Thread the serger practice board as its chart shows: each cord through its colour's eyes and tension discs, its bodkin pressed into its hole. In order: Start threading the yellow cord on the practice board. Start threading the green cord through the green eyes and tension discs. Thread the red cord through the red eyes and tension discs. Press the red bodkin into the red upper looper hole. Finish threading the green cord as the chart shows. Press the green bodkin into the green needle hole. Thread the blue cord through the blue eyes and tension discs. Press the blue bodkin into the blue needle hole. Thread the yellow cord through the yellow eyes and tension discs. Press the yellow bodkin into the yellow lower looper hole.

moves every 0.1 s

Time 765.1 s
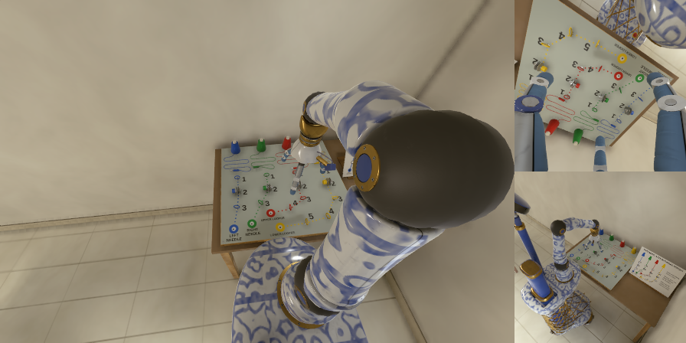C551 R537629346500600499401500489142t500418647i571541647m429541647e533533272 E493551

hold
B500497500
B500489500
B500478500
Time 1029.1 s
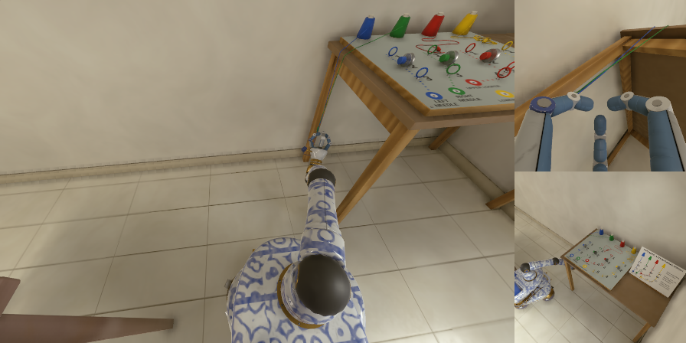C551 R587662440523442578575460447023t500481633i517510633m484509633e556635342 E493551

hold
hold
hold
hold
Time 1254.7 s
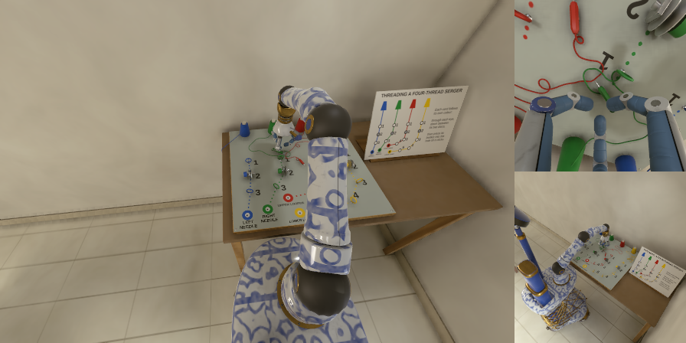C551 R529655407500600500400500490022t500481633i516509633m483510633e538567331 E493551

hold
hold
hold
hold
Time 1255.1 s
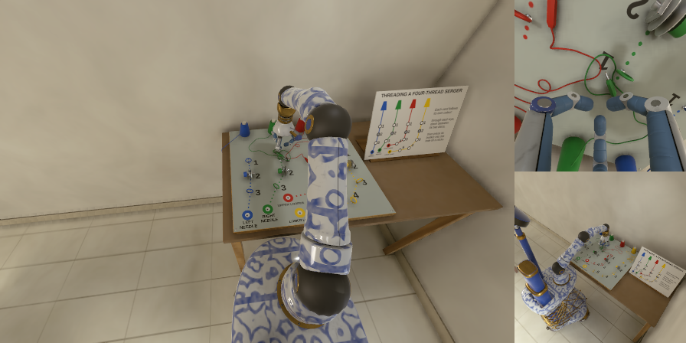C551 R529655407500600500400500490022t500481633i516509633m483510633e538567331 E493551

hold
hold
R500496500t500501500i499499500m501500500
R500492500t500502499i498499499m502499499
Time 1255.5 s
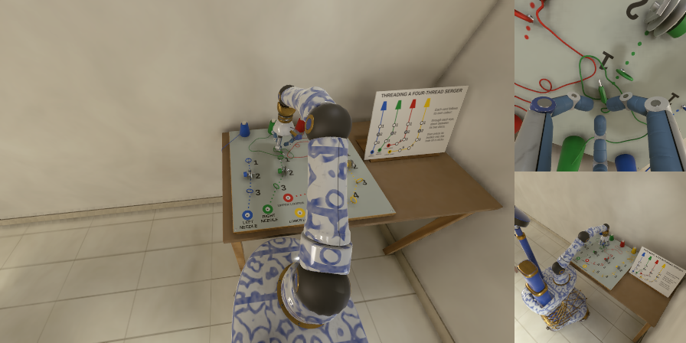C551 R529654407500600500400500490022t500481633i516509633m483509633e538567331 E493551

R500490500i497499499m503499499
R500491500i499499499m501499499
R500495499t500501499i498499499m502499499
Rt500500501i501500501m500500501
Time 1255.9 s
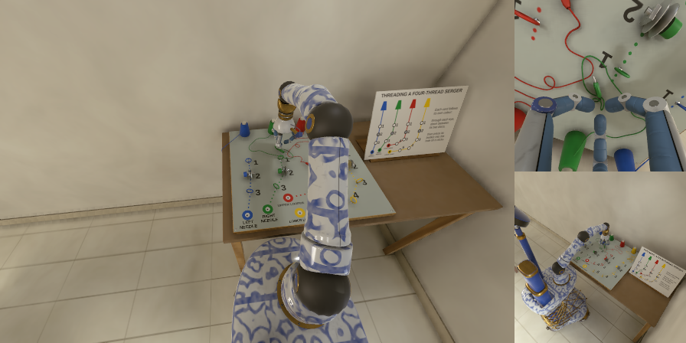C551 R529651407500600500400500490017t500483632i514508632m485508631e538566330 E493551

R500499500t500500501
Ri501501501
hold
hold
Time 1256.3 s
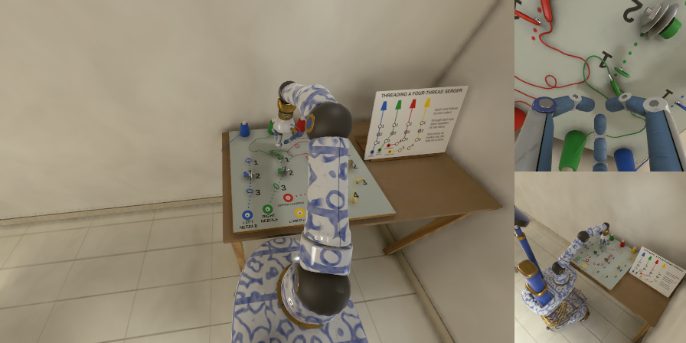C551 R529651407500600500400500490019t500483633i515509633m485509633e538566330 E493551

R500500500
hold
hold
hold
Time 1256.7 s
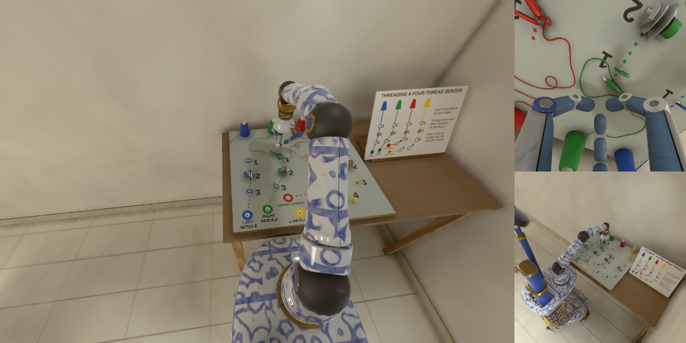C551 R529651407500600500400500490019t500483633i515509633m485509633e538566330 E493551

hold
hold
hold
hold
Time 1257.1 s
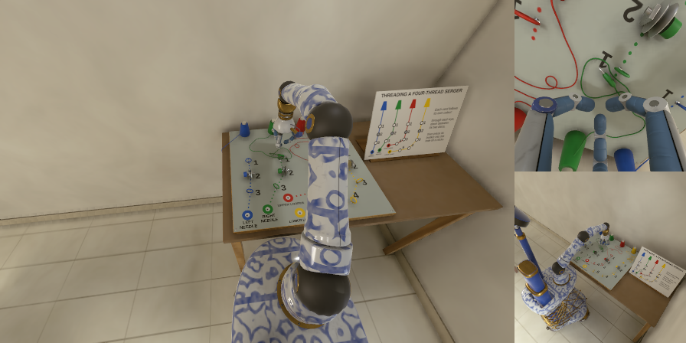C551 R529651407500600500400500490019t500483633i515509633m485509633e538566330 E493551

hold
hold
hold
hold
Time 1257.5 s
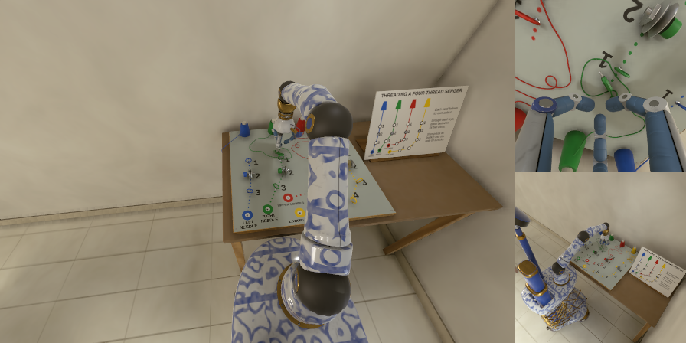C551 R529651407500600500400500490019t500483633i515509633m485509633e538566330 E493551

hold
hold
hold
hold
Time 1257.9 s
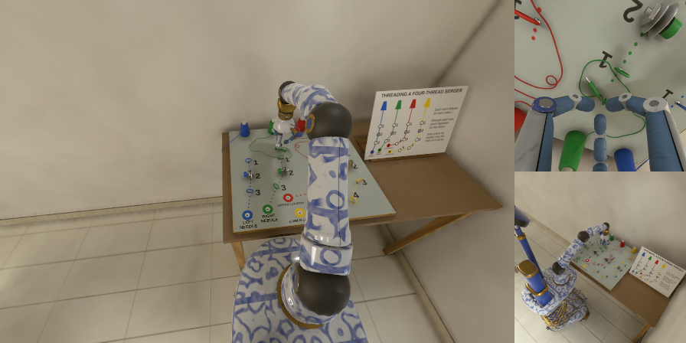C551 R529651407500600500400500490019t500483633i515509633m485509633e538566330 E493551

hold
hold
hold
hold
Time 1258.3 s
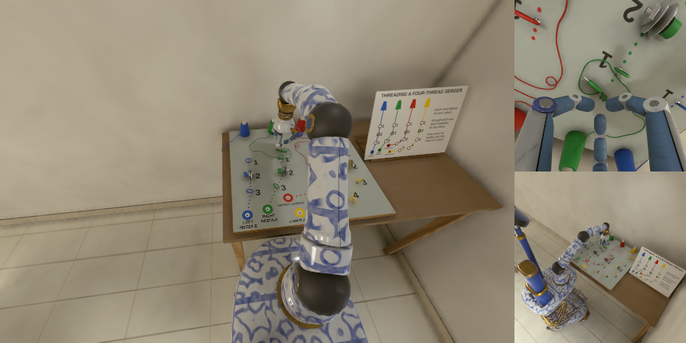C551 R529651407500600500400500490019t500483633i515509633m485509633e538566330 E493551

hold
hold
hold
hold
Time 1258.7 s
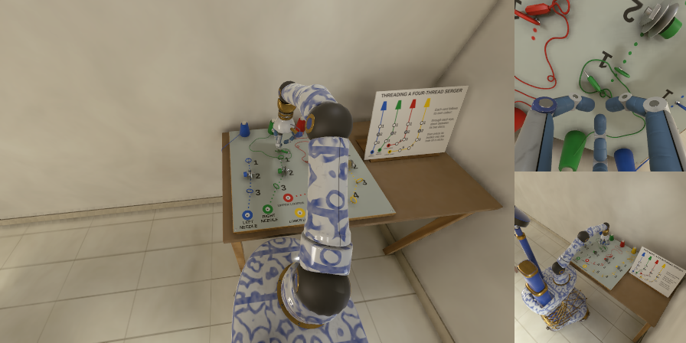C551 R529651407500600500400500490019t500483633i515509633m485509633e538566330 E493551

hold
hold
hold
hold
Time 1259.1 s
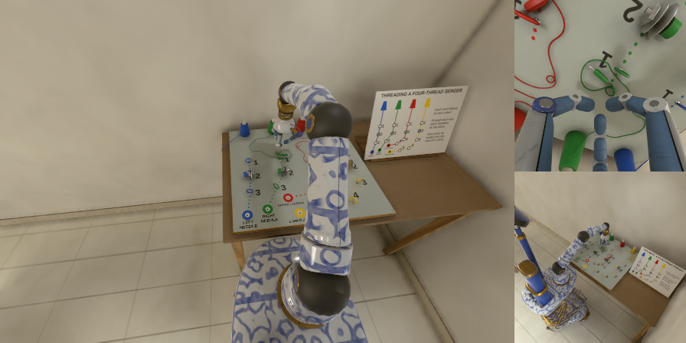C551 R529651407500600500400500490019t500483633i515509633m485509633e538566330 E493551

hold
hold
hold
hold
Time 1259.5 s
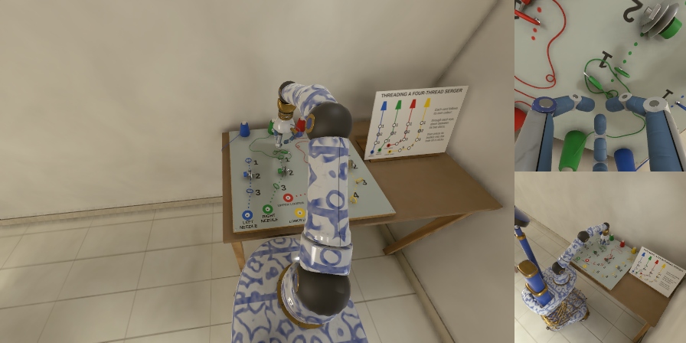C551 R529651407500600500400500490019t500483633i515509633m485509633e538566330 E493551

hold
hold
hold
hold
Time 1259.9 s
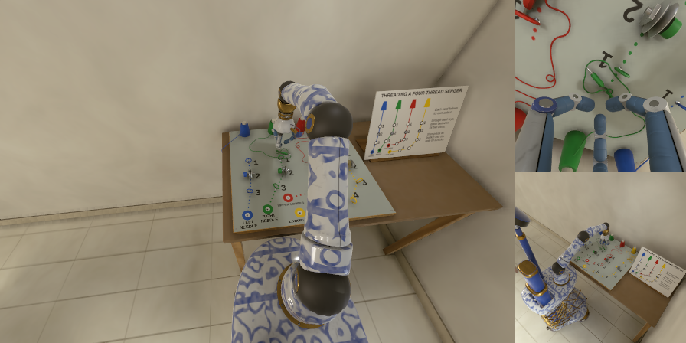C551 R529651407500600500400500490019t500483633i515509633m485509633e538566330 E493551

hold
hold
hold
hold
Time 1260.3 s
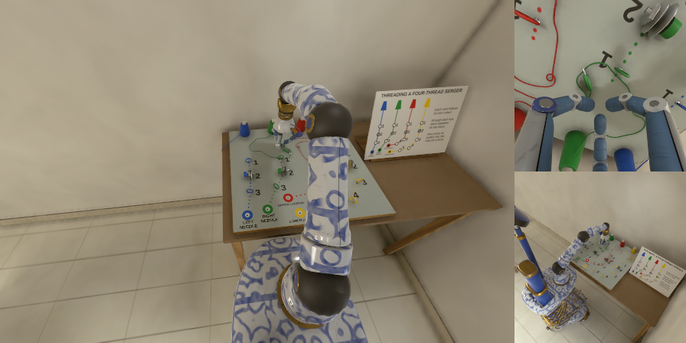C551 R529651407500600500400500490019t500483633i515509633m485509633e538566330 E493551

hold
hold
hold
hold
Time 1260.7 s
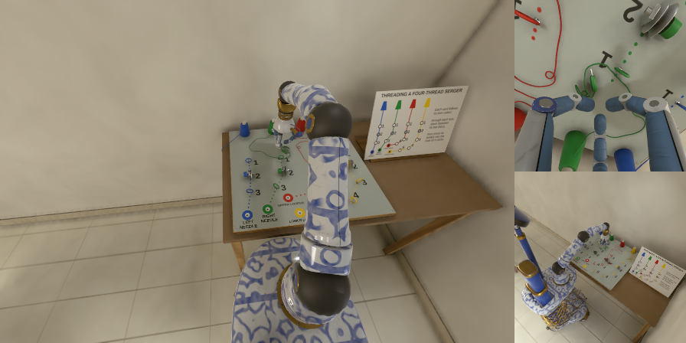C551 R529651407500600500400500490019t500483633i515509633m485509633e538566330 E493551

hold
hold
R516500493
R532500486
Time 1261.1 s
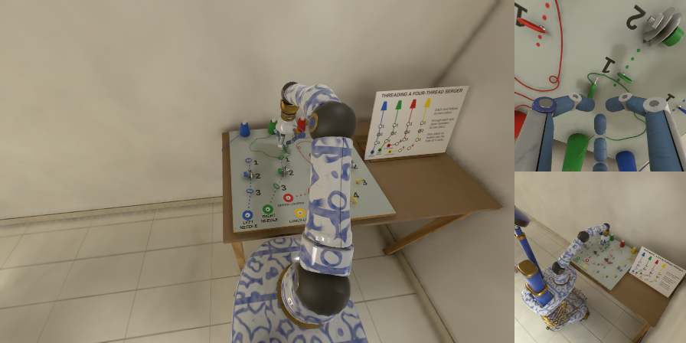C551 R534651405500600500400500490019t500483633i515509633m485509633e540565329 E493551

R541500482
R542501482
R543501482
R543502481
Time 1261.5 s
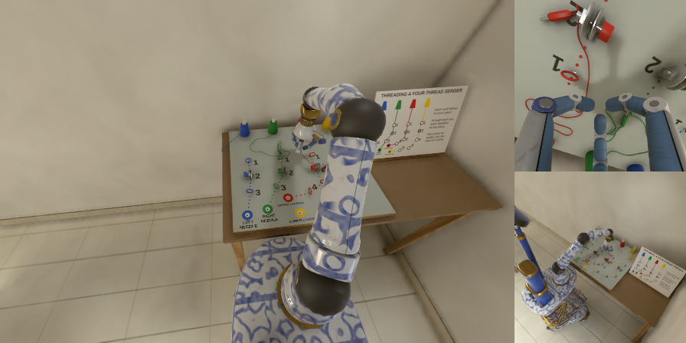C551 R552652397500600500400500490019t500483633i515509633m485509633e548559323 E493551

R543502481
R543503481
R542505482
R541507482
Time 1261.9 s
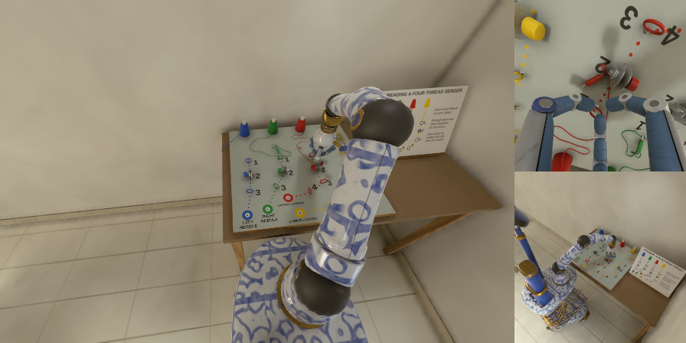C551 R570654389500600500400500490019t500483633i515509633m485509633e556556317 E493551

R538511484
R532515486
R518511492
hold
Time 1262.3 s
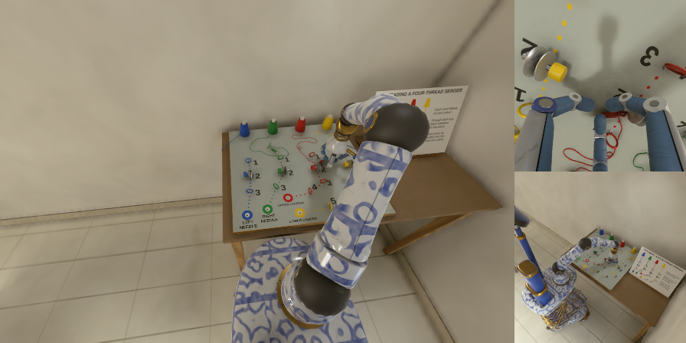C551 R581659384500600500400499490019t500483633i515509633m485509633e562557315 E493551

hold
R500499500
hold
hold
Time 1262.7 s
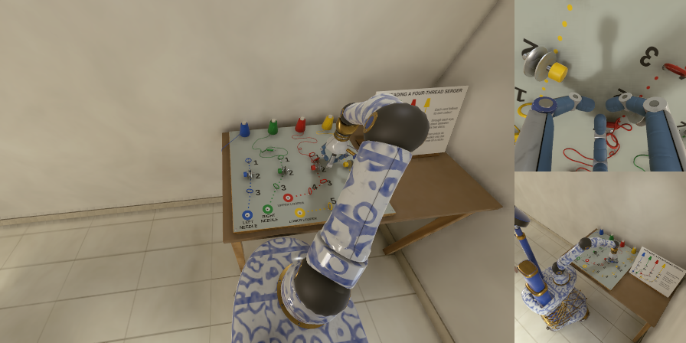C551 R581659384500600500400500490019t500483633i515509633m485509633e562557315 E493551

R500500500
hold
R499498501500503500500
R495493502500510500500
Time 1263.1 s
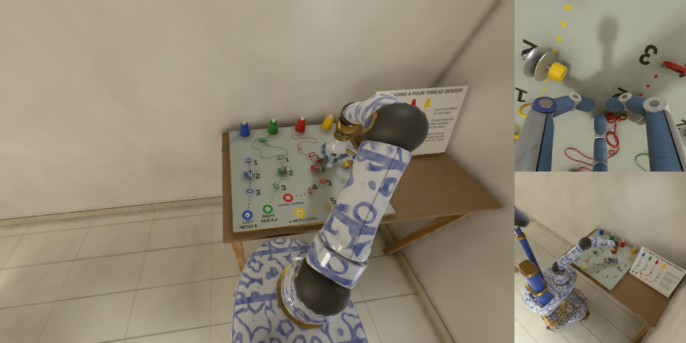C551 R581658384500600500400500494019t500483633i515509633m485509633e562557315 E493551

R492490504500516500500
R491490505500518500500
R492492505500518500500
R492492504500518500500
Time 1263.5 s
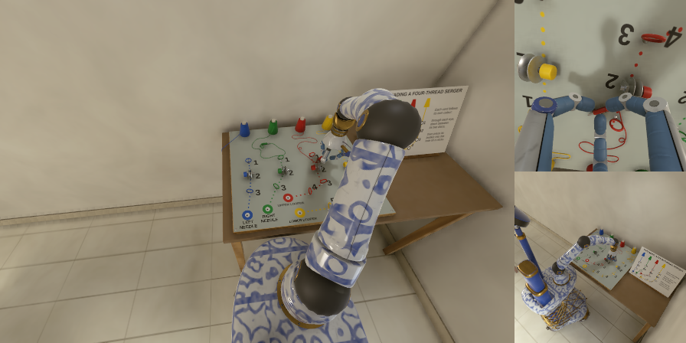C551 R577654386500600500402500521019t500483633i515509633m485509633e558556316 E493551

R492493504500518500500
R491495504500518500500
R492497504500518500500
R492500504500518500500
